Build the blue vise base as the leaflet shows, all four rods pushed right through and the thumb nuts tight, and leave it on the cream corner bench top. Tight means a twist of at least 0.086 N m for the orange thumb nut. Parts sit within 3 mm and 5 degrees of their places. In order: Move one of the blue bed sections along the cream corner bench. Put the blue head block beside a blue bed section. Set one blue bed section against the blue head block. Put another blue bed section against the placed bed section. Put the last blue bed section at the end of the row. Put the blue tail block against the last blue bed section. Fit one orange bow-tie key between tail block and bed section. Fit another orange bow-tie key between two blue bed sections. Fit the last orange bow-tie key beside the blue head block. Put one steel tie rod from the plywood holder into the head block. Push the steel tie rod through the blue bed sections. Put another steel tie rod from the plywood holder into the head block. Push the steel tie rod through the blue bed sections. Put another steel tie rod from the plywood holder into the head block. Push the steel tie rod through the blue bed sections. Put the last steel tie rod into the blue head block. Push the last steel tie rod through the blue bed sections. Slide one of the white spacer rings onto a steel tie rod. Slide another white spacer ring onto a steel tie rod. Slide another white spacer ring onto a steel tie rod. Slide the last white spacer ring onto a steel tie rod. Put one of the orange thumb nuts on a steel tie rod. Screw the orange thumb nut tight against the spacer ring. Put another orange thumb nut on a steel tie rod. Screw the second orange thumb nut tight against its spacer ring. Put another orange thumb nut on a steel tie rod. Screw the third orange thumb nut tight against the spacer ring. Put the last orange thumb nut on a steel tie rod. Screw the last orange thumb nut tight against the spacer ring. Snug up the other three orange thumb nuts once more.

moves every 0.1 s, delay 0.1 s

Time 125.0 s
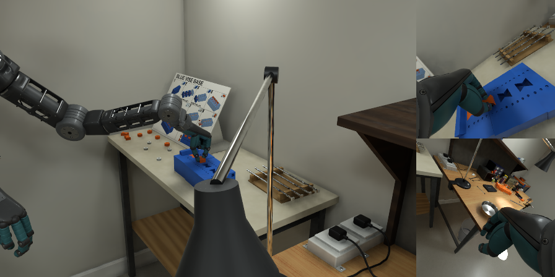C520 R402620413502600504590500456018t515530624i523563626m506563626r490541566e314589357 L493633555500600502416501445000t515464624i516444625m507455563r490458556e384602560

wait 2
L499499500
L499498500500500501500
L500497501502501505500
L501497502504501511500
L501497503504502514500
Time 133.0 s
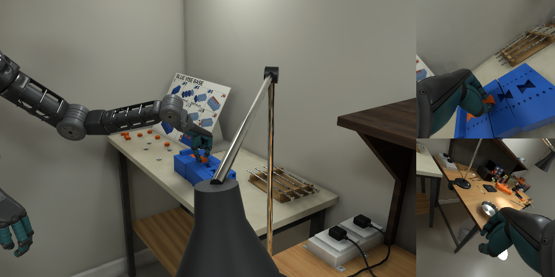C520 R402620413502600504590500456018t515530624i523563626m506563626r490541566e314589357 L494633555501600504417503444004t515467624i516441626m507455563r490457556e385601559

Lt500503500i500498500
hold
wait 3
L500500501499502500500
L500499501498503501500
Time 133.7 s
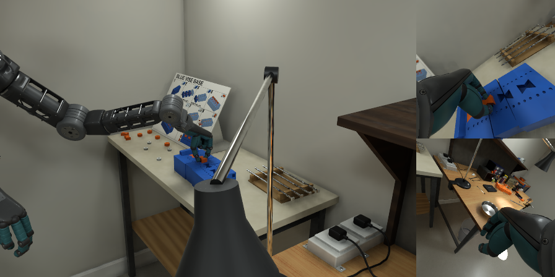C520 R402620413502600504590500456018t515530624i523563626m506563626r490541566e314589357 L494633555501600504417503444007t515469624i516439626m507455562r490457556e385601559

L500499501498503501500
L501499501497503501500t500499500m500501503r500501503
Li499499500m500501504r500502506
L500499500m499499506r500503507
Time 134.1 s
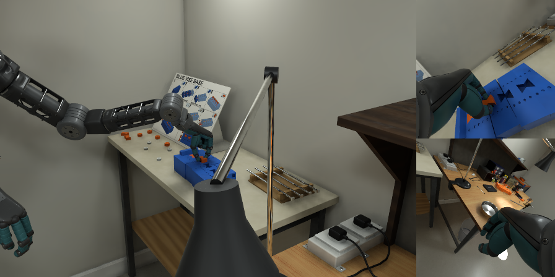C520 R402620413502600504590500456018t515530624i523563626m506563626r490541566e314589357 L494633556500600501415500448007t515469624i516439626m507456563r490457557e385601560

Lm499500506r500502506
Lt500497501i501506500m500500508r500501505
hold
Lt500496500i501506500m500500503
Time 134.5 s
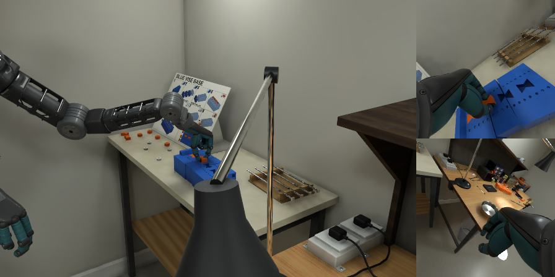C520 R402620413502600504590500456018t515530624i523563626m506563626r490541566e314589357 L494633556500600500415500448005t515468624i515439626m506456571r490460565e385601560

Lt500494500i501505500
Lt500491497i501509497m500500499r500500499
Lt502483494i503517493m500500497r500500497
Lt502477490i504523489
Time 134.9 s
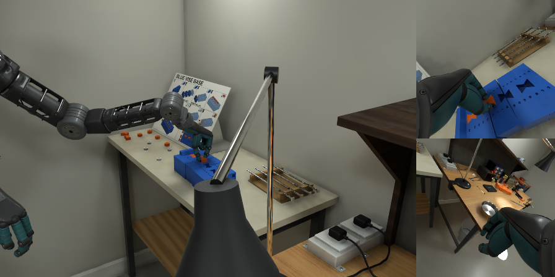C520 R402620413502600504590500456018t515530624i523563626m506563626r490541566e314589357 L494632556500600500415500448000t515465625i516444626m506456574r490460566e385601560

Lm500500497r500500497
Lt503477491i504523489m500500497r500500497
Lm500500497r500500497
Li504523490m500500497r500500497
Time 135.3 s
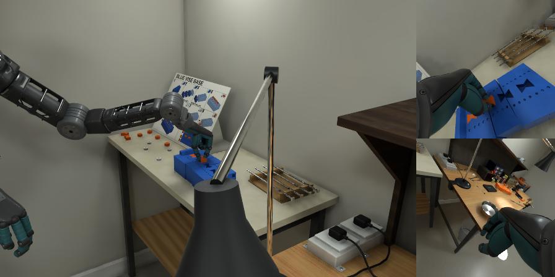C520 R402620413502600504590500456018t515530624i523563626m506563626r490541566e314589357 L494633556500600500415500448000t515464624i516445626m506456570r490460562e385601560

L500499500501498499500
L499497500502496499500m500500497r500499497
L499498499503495499500
L500500499504495499500i503523489m500500497r500499498
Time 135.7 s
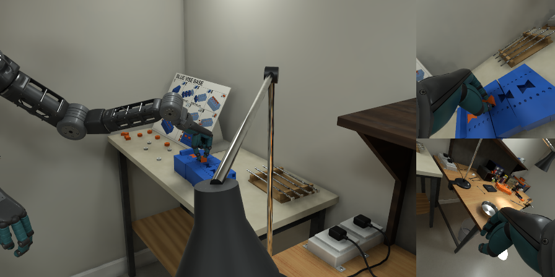C520 R402620413502600504590500456018t515530624i523563626m506563626r490541566e314589357 L494632556501600501416501446000t515464624i517444626m506456567r490460559e385601560

L500502499503496499500
L499504500t504477491m500499498r500499499
L499504501
L500503501
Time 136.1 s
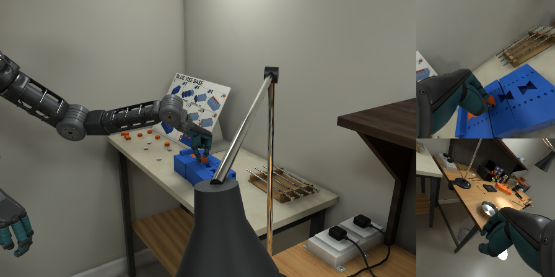C520 R402620413502600504590500456018t515530624i523563626m506563626r490541566e314589357 L494633555502600505419505441000t515464624i517445626m506455563r490458556e385601559

Lr500499499
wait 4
Lt505477491
hold
hold
L499500500
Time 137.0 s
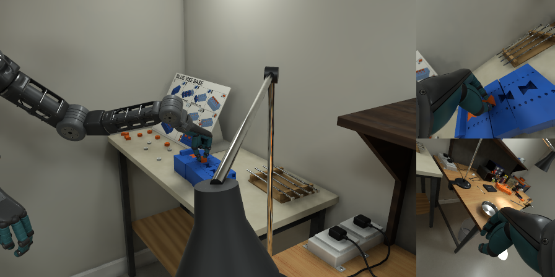C520 R402620413502600504590500456018t515530624i523563626m506563626r490541566e314589357 L494633556502600505419505441000t515464624i517445626m506455563r490457555e385601559

L499498500501499500500
L499497501506498498500
L498497501512496497500e499500502
L497498501515495496500
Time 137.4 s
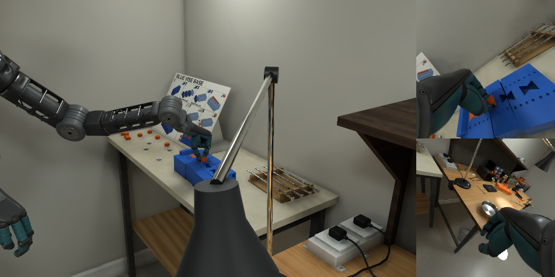C520 R402620413502600504590500456018t515530624i523563626m506563626r490541566e314589357 L494632556503599511421510440000t515464624i517445626m506455563r490457555e385601558

L498498501514496496500
L499500500508498498500
L500500500503499499500
hold
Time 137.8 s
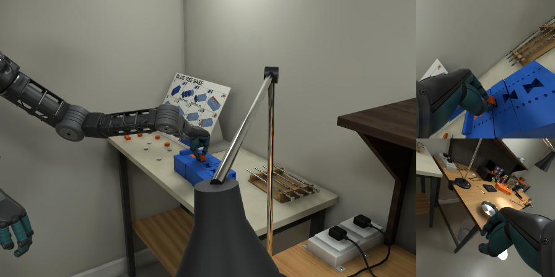C520 R402620413502600504590500456018t515530624i523563626m506563626r490541566e315589357 L493631557507596527424523439000t515464624i517445626m506455563r490457555e385602558

hold
Lt505477491
hold
hold
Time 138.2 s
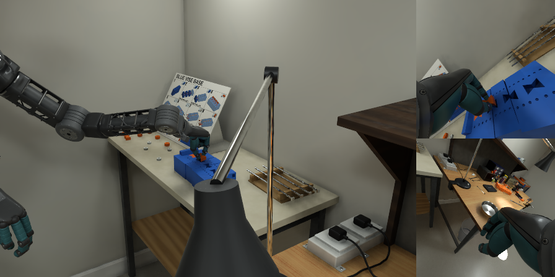C520 R402620413502600504590500456018t515530624i523563626m506563626r490541566e315589357 L493631557507596527425523439000t516464624i517445626m506455563r490457555e385602558

L500501500499501501500
L500502501498502501500
L499503501498502501500
L499502501498502501500
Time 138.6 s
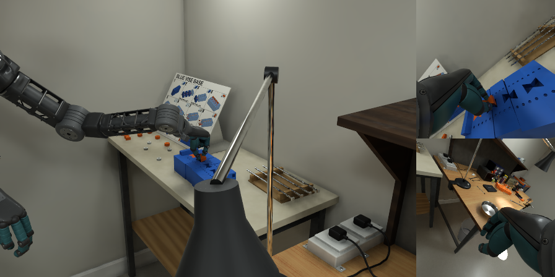C520 R402620413502600504590500456018t515530624i523563626m506563626r490541566e314589357 L493632557507597525423521440000t516464624i517445626m506455563r490457555e385602559

L499501499499502500500
hold
L499501498
L499500498
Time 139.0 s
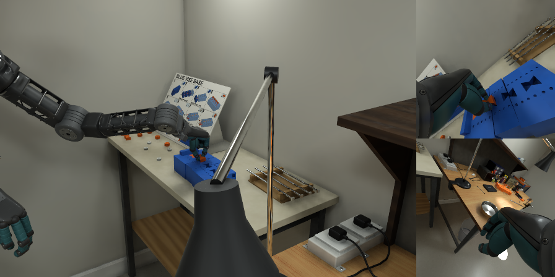C520 R402620413502600504590500456018t515530624i523563626m506563626r490541566e314589357 L493632557507597524422520441000t516464624i517445626m506455563r490457555e384602560

L499500497
L499500498499500501500
L501501499498500505500
L502501500497500509500
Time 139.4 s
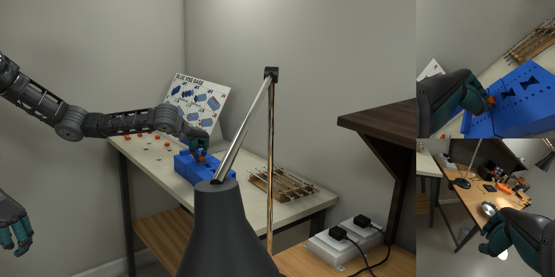C520 R402620413502600504590500456018t515530624i523563626m506563626r490541566e315589357 L493632556506597523422519441000t516464624i517445626m506455563r490457555e384602559

L503500500496501511500
L503500500496501511500
L502500500497500507500
hold
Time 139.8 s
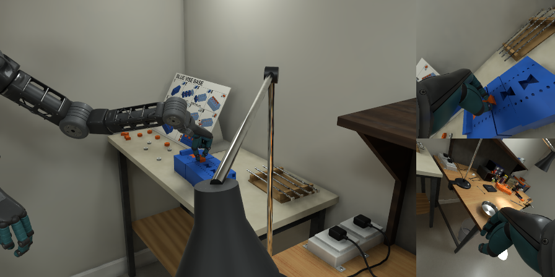C520 R402620413502600504590499456018t515530624i523563626m506563626r490541566e315589357 L493632556491598518420503441000t516464624i517445626m506455563r490457555e390598556

hold
hold
hold
hold
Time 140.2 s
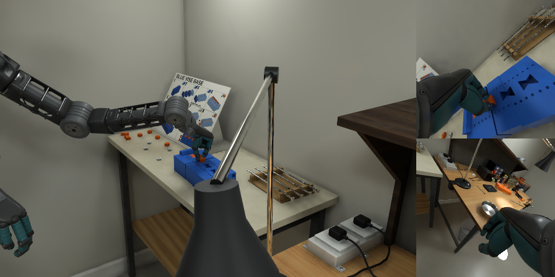C520 R402620413502600504590500456018t515530624i523563626m506563626r490541566e314589357 L493632556490598518420503441000t516464624i517445626m506455563r490457555e390598555

hold
L500501501
hold
L500501501t505477491
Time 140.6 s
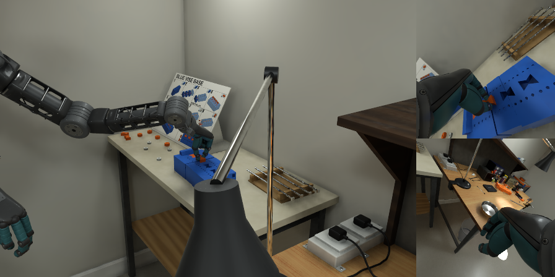C520 R402620413502600504590500456018t515530624i523563626m506563626r490541566e314589357 L493632556490598518420503441000t516464624i517445626m506455563r490457555e390598556

hold
hold
L499501501
L499501502500501500500
